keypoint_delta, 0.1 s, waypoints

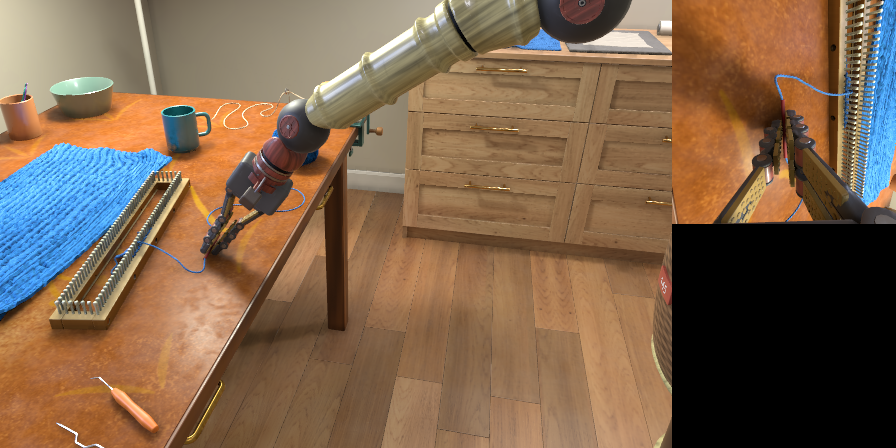R -221 545 877, -60 80 8, -79 -60 11, 4. Camera 567, -1 50 86, 100 2 0

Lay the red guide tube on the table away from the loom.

R500500500505504499495496501
